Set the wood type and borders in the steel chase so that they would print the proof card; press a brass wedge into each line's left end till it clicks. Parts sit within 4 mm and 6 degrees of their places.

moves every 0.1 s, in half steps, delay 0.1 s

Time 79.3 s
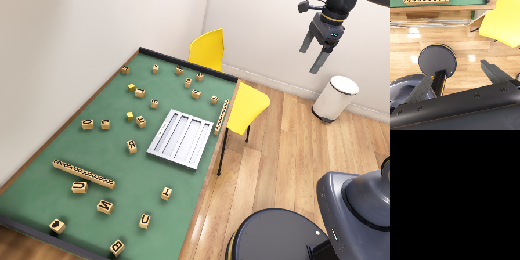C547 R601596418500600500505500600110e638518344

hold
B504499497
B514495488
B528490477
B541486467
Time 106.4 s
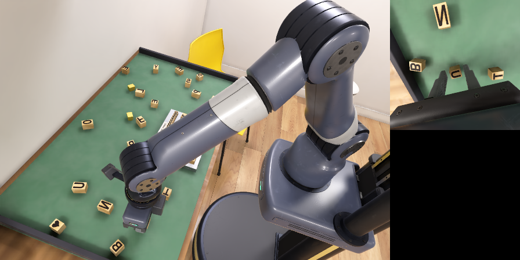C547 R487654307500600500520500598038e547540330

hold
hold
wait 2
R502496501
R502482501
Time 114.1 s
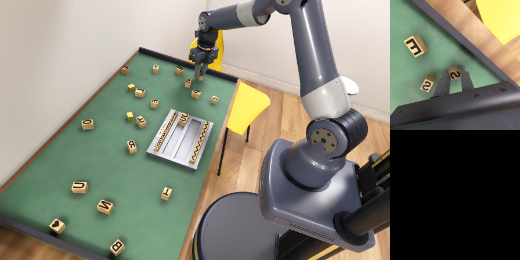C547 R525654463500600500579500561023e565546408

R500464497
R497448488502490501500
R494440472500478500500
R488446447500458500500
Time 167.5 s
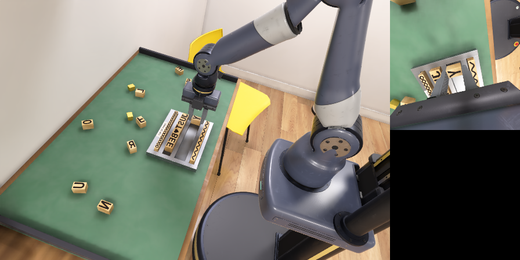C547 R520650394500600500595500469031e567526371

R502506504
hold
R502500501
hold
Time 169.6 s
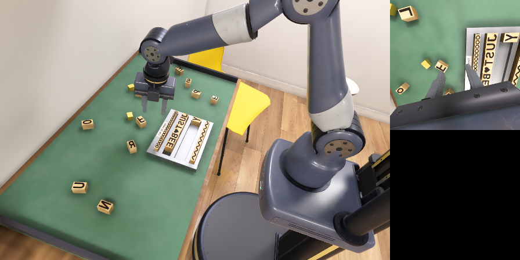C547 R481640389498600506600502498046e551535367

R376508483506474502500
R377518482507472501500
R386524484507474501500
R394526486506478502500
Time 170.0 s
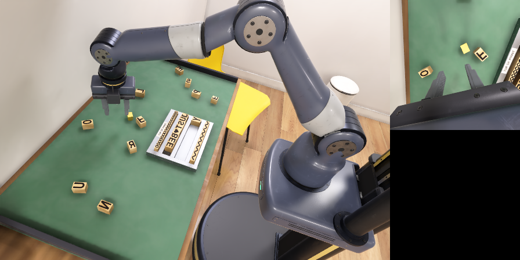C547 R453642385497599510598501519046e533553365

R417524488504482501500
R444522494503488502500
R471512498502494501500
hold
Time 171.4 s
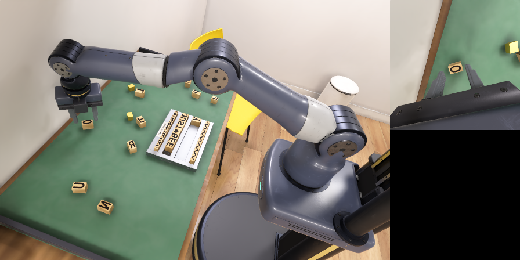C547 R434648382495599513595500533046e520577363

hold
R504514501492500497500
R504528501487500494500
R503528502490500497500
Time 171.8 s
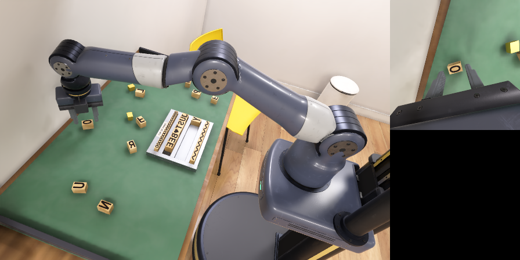C547 R434650382497599510595500533046e519578364

R502516501496500499476
R503506500
hold
hold
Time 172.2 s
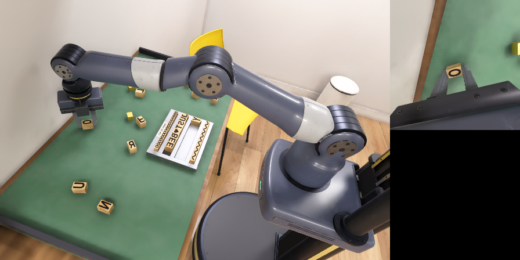C547 R434654382498600507595500533032e518582365

R502496501
R502482501
R506464502
R516446502500502500500
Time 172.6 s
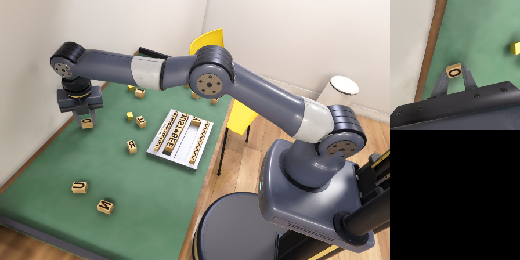C547 R434651382498600507595500533031e518582365

R533440503500506500500
R559444506500512500500
R585456508500518500500
R608474509500524500500
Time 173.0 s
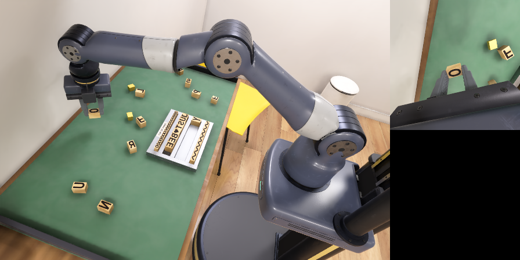C547 R443640383498600507596500526031e524567365

R621490511500526500500
R628498512498528499500
R628500512498528499500
R628500512500528497500
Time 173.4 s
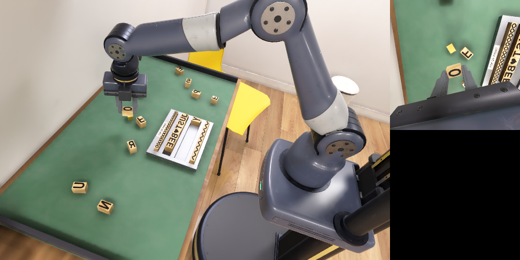C547 R468638385498600507600501507031e541543365

R628500512500528497500
R629504510501526498500
R627512511501526498500
R621520511498526499500
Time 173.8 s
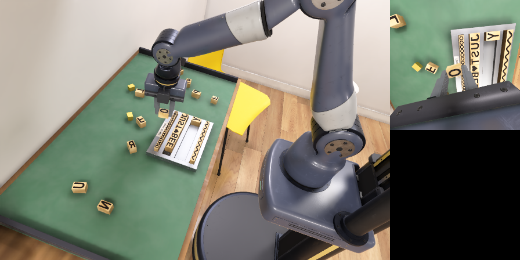C547 R496639387500600507599501487031e558530365

R614526511498526499500
R585524508501518498500
R553520504501510498500
R524512501
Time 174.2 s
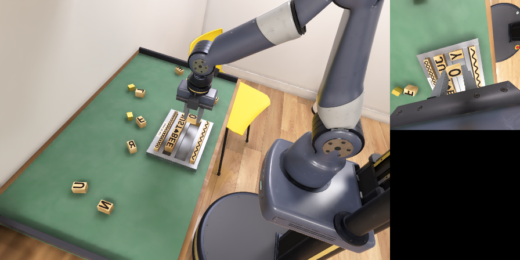C547 R517644389502600507596501471031e569524365

R507502501500502500500
R502498501
hold
hold
hold
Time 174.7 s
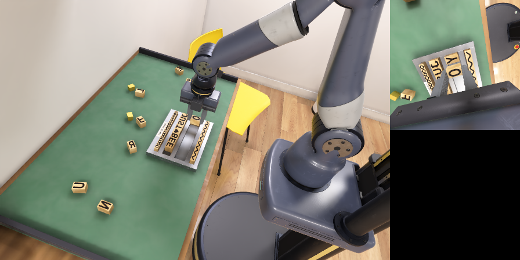C547 R518645389502600507595500470031e570524366

R500500500
hold
R500500500
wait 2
R500512500
R501524498
R501526498
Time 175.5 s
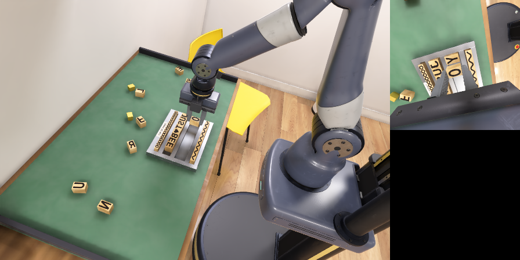C547 R518647389502600507595500469031e569524366

R502522501
R502516504
R502512507
R502506504
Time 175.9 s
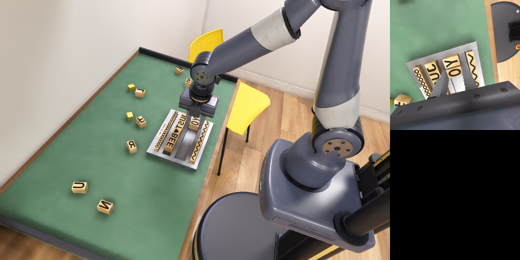C547 R518652389502600507595500470031e566526367

hold
hold
R500502503500500500510
R500502503500500500505
hold
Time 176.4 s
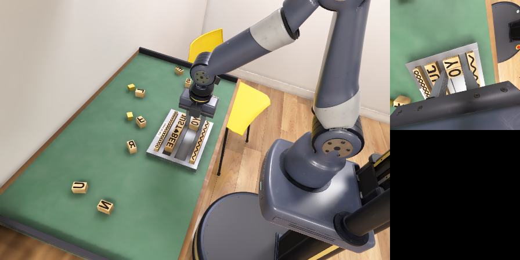C547 R518652390502600506595500470039e565527368

hold
R503490500
R503472500
R497454495
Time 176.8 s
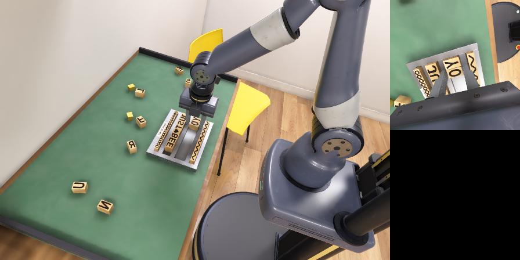C547 R518651390502600507595500470036e565526368

R484442488500498500500
R468450472500496500500
R448470456497494500500
R430490440497490500510
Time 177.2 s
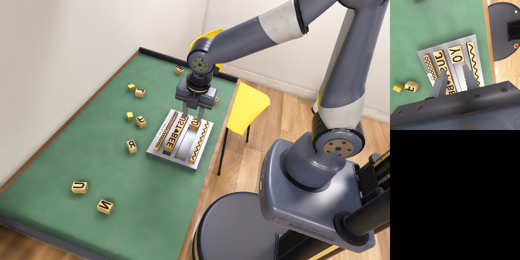C547 R513640386502600507596500471036e571523364

R414498428497488500500
R407500421497488500500
R407500421497488500500
R407500421497488500500
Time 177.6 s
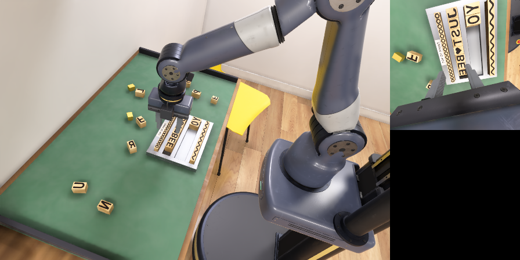C547 R494640370502600505598499480046e561528359

R405500420496488502500
R407500421496488502500
R409498421496488502500
R408504420496488502500
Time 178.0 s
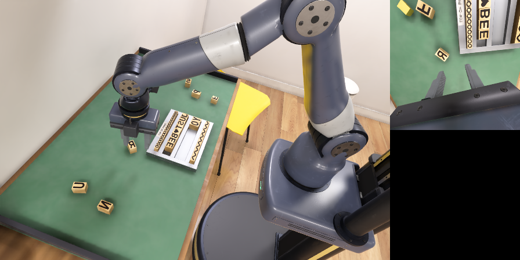C547 R474640352501600503599499489046e547537353

R407518421496488502500
R408528423497488500500
R411530425499488502500
R427528437498490503500
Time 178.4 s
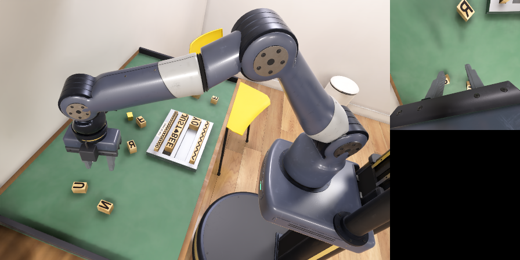C547 R453644335501600501600499498046e533552345

R451524459498492503500
R475514480
R492504494
hold
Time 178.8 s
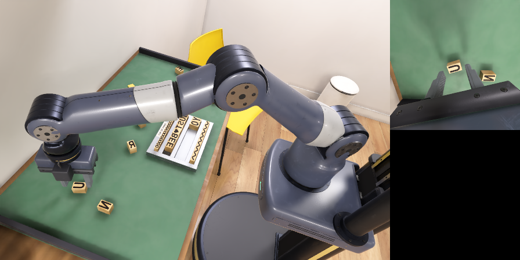C547 R444649327500600501600500502046e524567340

hold
R502498501
R502500501
R503514502
R503528502500498500500
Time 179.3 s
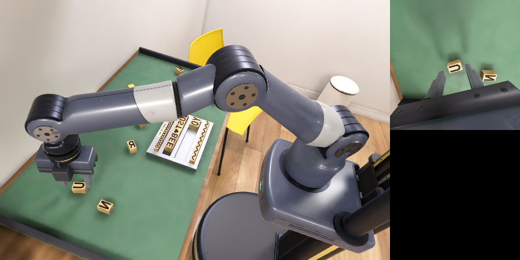C547 R443649327500600500600500502046e524567339

R503528502
R503518502500500500476
hold
R502500501
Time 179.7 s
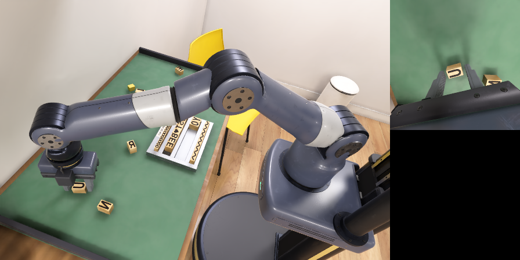C547 R444654327500600500600500503040e523569339

hold
R502494501
R502480501
R503462502
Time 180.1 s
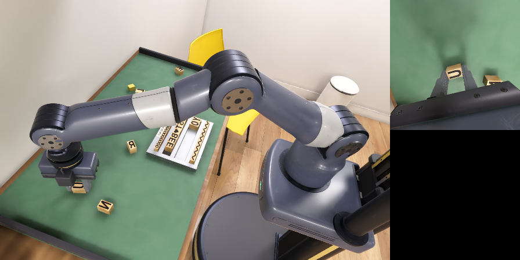C547 R444655327500600500600500503031e523569339

R514448508
R525440517500502500500
R544440535500506500500
R564452551498508499500
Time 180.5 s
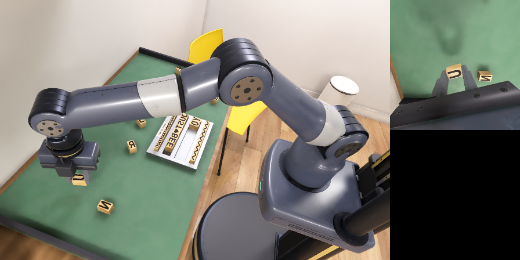C547 R446645329500600500600500502031e527562341

R580472563498510499500
R590488571500512500500
R594496574500514500500
R594498574500512500500
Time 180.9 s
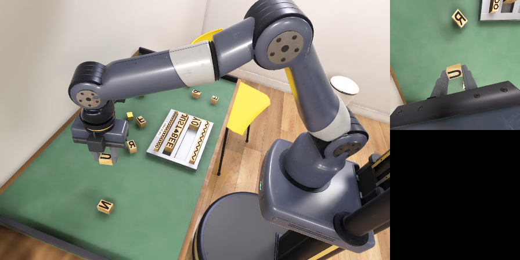C547 R459638339500600500600500496031e539544348

R596498573501512498500
R596498573501512498500
R593498573501512498500
R594500574501514498500
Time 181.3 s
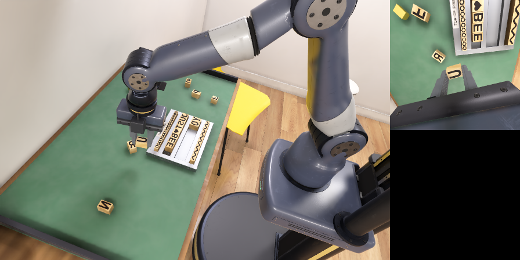C547 R482638357500600500599500486031e553533355

R594506574500514500500
R593514573500512500500
R591522572501512498500
R585526564501512498500
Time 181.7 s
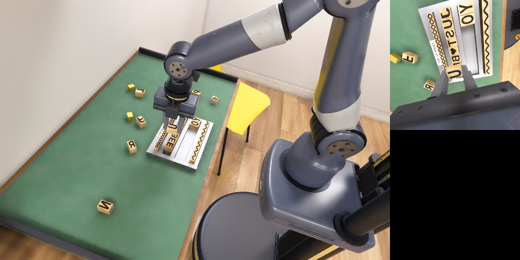C547 R502640373499600500597501476031e565526361

R564524548500508500500
R539520531500504500500
R519512515501502498500
hold
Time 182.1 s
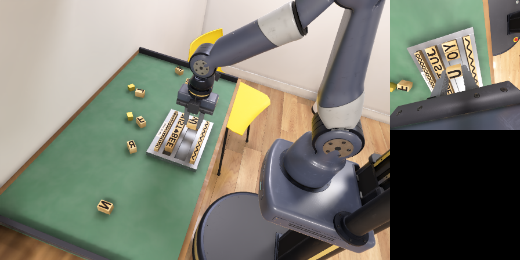C547 R516645384500600499595500470031e570524365

hold
R500498500
R500500500
R500512500
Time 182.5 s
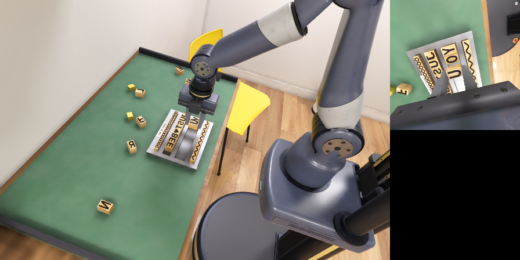C547 R517646384500600500595500469031e570524365

R500526500
R502528501
R502522501
R502516504
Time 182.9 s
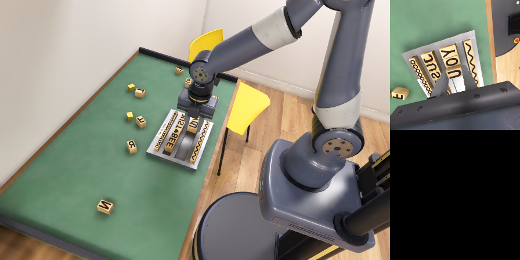C547 R517651385500600500595500469031e566526367

R502512507
hold
R500502503
hold
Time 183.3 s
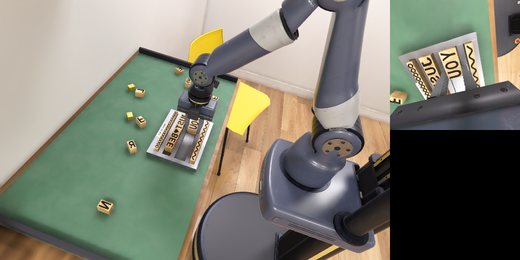C547 R517653385500600500595500469031e565527368

hold
R500500500500500500510
R500500500500500500505
hold
hold
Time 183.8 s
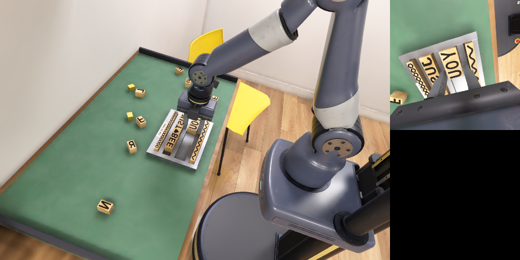C547 R517653385500600500595500469036e564527368

R502490501
R502474501
R497456498502502501500
R486444492502506501500
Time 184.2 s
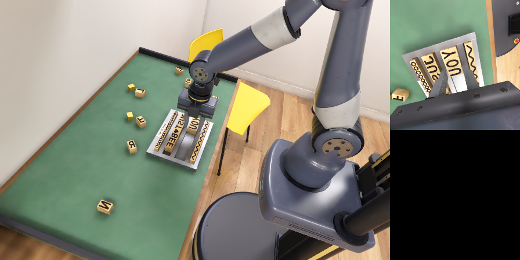C547 R517649385500600500595500469036e566526367

R467452484500516500500
R443476475498528499500
R423496465500538500510
R409500457500544500500
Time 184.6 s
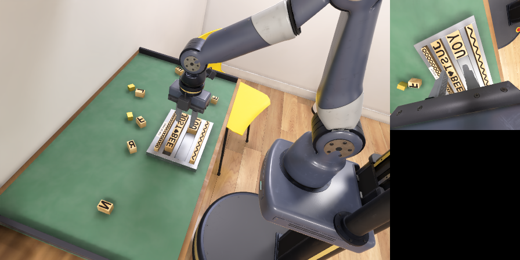C547 R507642381500600500589500455036e568525364

R402502453499548502500
R399508454499550502500
R401516455499550502500
R405524456500548500500
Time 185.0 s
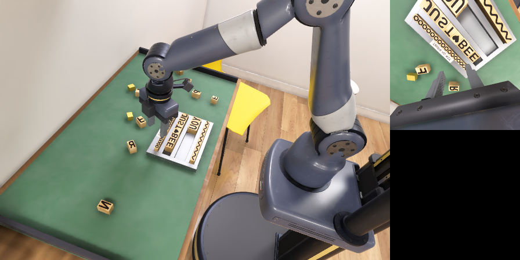C547 R486643371500600500567500426046e554532361

R422526464500540500500
R449524475500526503500
R474514487500514503500
R491506495499506502500
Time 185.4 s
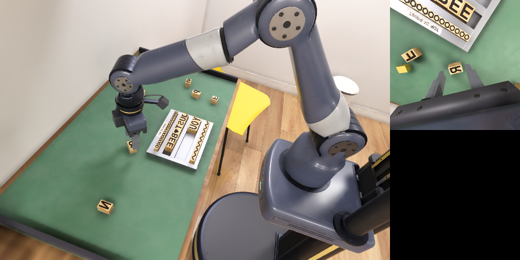C547 R471648364500600500546500411046e541542358

hold
hold
hold
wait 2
R503496502
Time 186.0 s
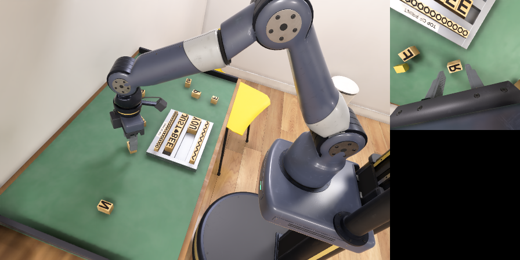C547 R470649364500600500545500411046e540543358

hold
hold
hold
R503514500500498500500
R503526500500496500500
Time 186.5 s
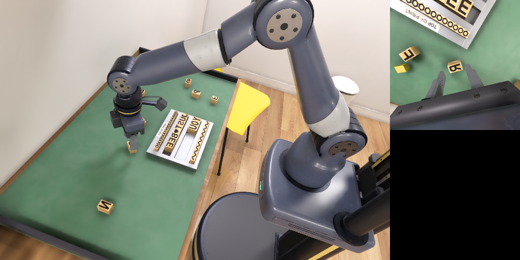C547 R470649364500600500545500411046e540543358

R503526500
R503516500502500501476
R503508500
hold
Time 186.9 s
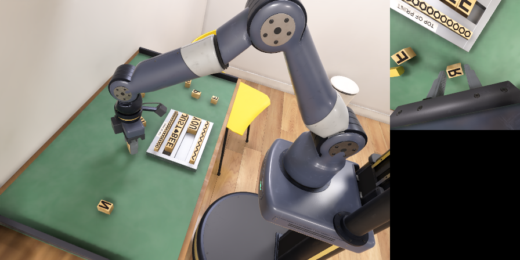C547 R470654363500600500546500411038e538545358

hold
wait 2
R502496501
R502480501
R504462501500498500500
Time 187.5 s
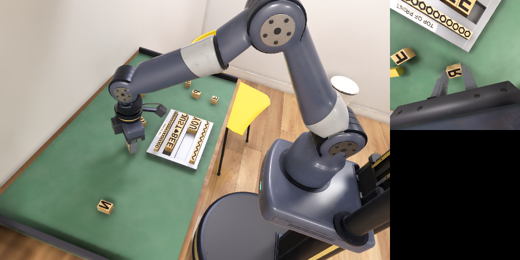C547 R470654363500600500546500411031e538545358

R512448504500494500500
R524442509500488500500
R548452517498478499500
R568468523498468499500
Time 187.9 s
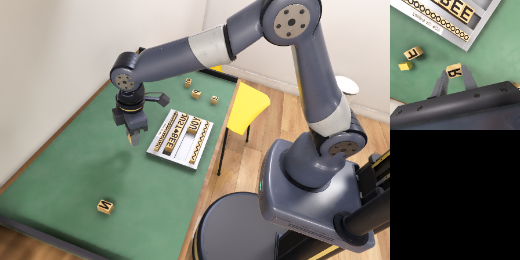C547 R472644364500600501551501414031e544540358

R585484531500460500500
R595494534500456500500
R600498535500454500500
R597502535500452500500
